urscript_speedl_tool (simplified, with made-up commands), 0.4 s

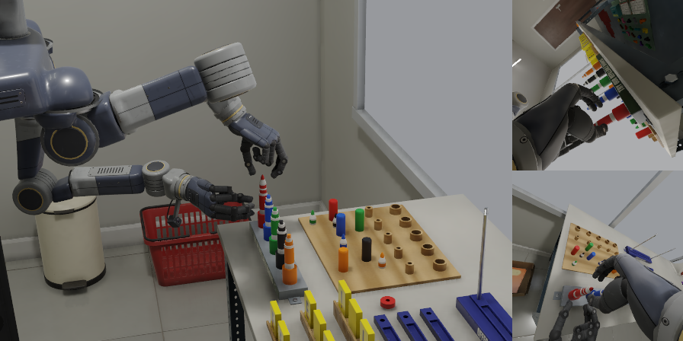R -12 752 1685, 0 100 0, 98 0 -21, 34, tips 15 22 124, 23 71 125, 7 72 126, -10 40 61, -22 40 55. L -51 833 1680, 100 6 6, -6 0 100, 34, tips 14 -22 124, 24 -71 125, 6 -72 125, -10 -40 61, -22 -40 55. Base. Camera 905, -2 41 91, 100 4 0

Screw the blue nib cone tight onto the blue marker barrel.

right: speedl(in_tool([-0.043, 0.143, 0.023, -0.01, 0.02, -1.07]), a=5)
right: rq_move(160)
right: set_thumb([0.000, 0.000, 0.000])
right: set_index([0.000, 0.000, 0.000])
right: set_middle([0.000, 0.000, 0.000])
right: set_ring([0.000, -0.001, 0.005])
right: set_little([-0.001, 0.000, 0.002])
left: speedl(in_tool([-0.001, -0.107, -0.038, -0.02, 0.00, 0.00]), a=5)
left: rq_move(165)
left: set_thumb([0.000, 0.000, 0.000])
left: set_index([0.000, 0.000, 0.000])
left: set_middle([0.000, 0.000, 0.000])
left: set_ring([0.000, -0.001, 0.007])
left: set_little([-0.001, 0.000, 0.003])
set_base([0.000, 0.000, 0.000])
